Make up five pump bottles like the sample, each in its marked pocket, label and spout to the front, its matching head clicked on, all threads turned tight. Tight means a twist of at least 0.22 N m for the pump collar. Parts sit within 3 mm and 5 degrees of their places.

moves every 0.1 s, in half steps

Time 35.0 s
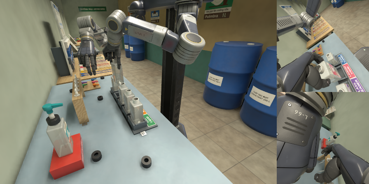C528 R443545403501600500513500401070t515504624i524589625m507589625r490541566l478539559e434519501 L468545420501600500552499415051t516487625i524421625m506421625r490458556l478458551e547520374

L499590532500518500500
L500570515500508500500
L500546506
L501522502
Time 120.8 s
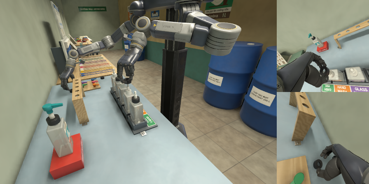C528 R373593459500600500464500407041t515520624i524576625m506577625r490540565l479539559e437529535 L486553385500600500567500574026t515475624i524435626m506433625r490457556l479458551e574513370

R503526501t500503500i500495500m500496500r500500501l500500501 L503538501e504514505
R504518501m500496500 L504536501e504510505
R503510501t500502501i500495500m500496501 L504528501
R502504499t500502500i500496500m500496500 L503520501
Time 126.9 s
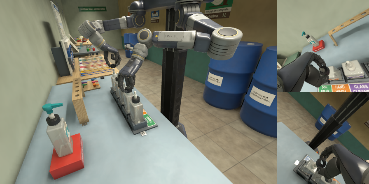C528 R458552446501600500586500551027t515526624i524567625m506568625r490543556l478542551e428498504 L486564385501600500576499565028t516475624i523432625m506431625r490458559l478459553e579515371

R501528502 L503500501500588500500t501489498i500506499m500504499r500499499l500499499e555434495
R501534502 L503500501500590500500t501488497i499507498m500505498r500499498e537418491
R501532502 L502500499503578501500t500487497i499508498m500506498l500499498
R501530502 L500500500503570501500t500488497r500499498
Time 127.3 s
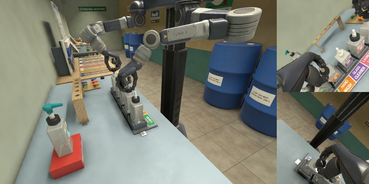C528 R458559446501600500586500551027t515526624i524567625m506568625r490543556l478542551e428501504 L486564385501600500600499509026t516474624i524432625m506432624r490457557l478458552e588500370

R501522502 L500498500501568502500m500505499
R501516502 L500498500501568502500
R501512502 L499498503501572502500t499490498i499506499m500504499e474526496
R501508502 L499498503500580500500
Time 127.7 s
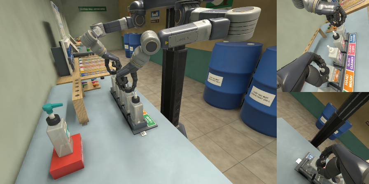C528 R458563446500600500586500551027t515526624i524567625m506568625r490543556l478542551e429503504 L486564385501600500591499458026t516474624i524432625m506432625r490457556l478458551e585501369

R501506504500502500500 L499500503500586500500e438522490
R501504504500522500500e496498514 L499500504500598500500t499491498
R501500504500546500500 L499500504500608500500t499492498i499505499m500503499
R499500504500576500500 L499500504500612500500t499493498e384500496
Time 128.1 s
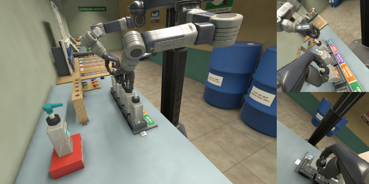C528 R458564446500600500593500536027t515526624i524567625m506568625r490543556l478542551e428504508 L486564385500600500541500409027t516474624i524432625m506432625r490457556l478458551e569505367

R499500504500600500500 L499500504500610500500t499494498i499504499m500502499
R499500504498612501500e497518612 L499498503499592498500t499493498e402480509
R499500504498614501500 L501498502499568498500t499494499
R501500504500610500500e510498600 L503498501497540499500t500498500i500501500m500501500
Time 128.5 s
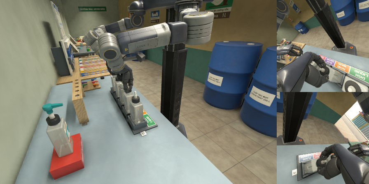C528 R458564446500600500595500469026t515526624i524567625m506568625r490543556l478542551e427507530 L486564385500600501480501402027t516474624i524432625m506432625r490457556l478458551e550502368

R503502503500606500500 L503500501498518501500t500501500i500499500m500499500
R503502503498596501500e509470562 L502500499500492500500t500502500i500498500m500498500
R503502503498582501500 L503500501500468500500t500503500i500497500m500497500
R501502502501574502500t504515496m499493497e505486524 L503500501498448501500t500504500i500496500m500496500e543508491
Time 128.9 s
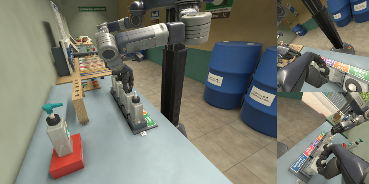C528 R459564447501600500542500409026t515526624i524567625m506568625r490543556l478542551e429502544 L486564385500600500478500402032t516477624i524430626m506430625r490457556l478458551e550503368

R503502501501572502500 L502500499500426500500t500504500i500495500r500500503l500500502
R503502503500572500500 L502498499500412500500t499503500m500497500r500502506l501502505e589512495
R503502503500576500500 L503498501500406500500r500501503l500501503
R503502501500582500500 L503498501500406500500r500502505l501502505e589502504
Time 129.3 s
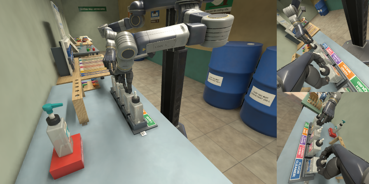C528 R459564447501600500496500400026t516526624i524567625m505567624r490543556l478542551e430508546 L486564385501600500530500405040t516480624i524425626m506426625r490458560l478460554e568505367

R502500499502594499500 L503498501498404501500
R500500500503606501500 L503498501498398501500r500502503e580472509
R502500499501594502500 L501500502501406502500r500500502l500500502e556442504
R503500501501564502500 L501500502501424502500r500500502
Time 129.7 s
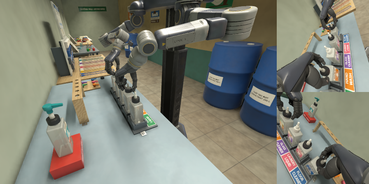C528 R459564446501600499432500427026t516526624i524567625m505567624r490543556l478542551e433524529 L486564385501600500587499450041t515481624i524425626m506425625r490460564l479461558e584498368

R501500504503544501500t501514496m501494498 L503498501498436501500
R501500504503532501500t501507498i499496499m500497499e506514467 L502498506498440501500e504468501
R501500504503518501500t501500500i500501500m499500500 L500498506501440502500e511518503
Rt501499500i500502500m499502500 L500500506501438502500e509572508
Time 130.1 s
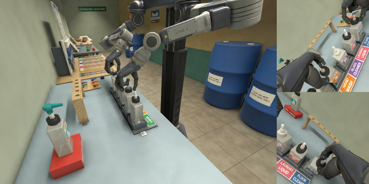C528 R459564447500600499413500451028t515525624i524568625m505568624r490543556l478542551e435528521 L486564385501600500600499501041t515481624i524425626m506425625r490460566l478461559e586493369

R503500501500486500500t501498500i500503500m500503500 L501500502500426500500e502626518
R501500502500460500500t500496500i500503500m500504500 L499496498500410500500e474634523
R499500503500430500500t500495500i500504500m501504500r500499502l500499502 L499496498498412501500
R499500504500404500500t499496500m501503500r500499504l501498503e483434606 L500498500497428499500t500499500i500503499m500501500
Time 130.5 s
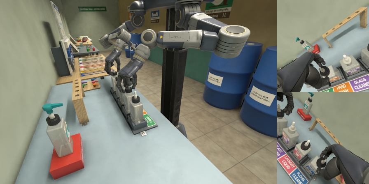C528 R459564446500600500430500429036t516521624i524572625m505572625r490543556l478541551e433524530 L486564385499600501582500557041t515481624i524425626m506425625r490460566l478461560e582516372

R499500504500396500500i500502500r501497505l501498505 L501500502497454499500t500495500i500506499m500504500
R499500504499400498500i500501500r500499506l500499503 L501500502497476499500i500505500
R503498501499410498500i500501500l500500502 L503500501499492498500t500496500i500503500m501504500
R500496500497422499500r500501503l500500502 L504500499499502498500t500496500i500503500m501504500
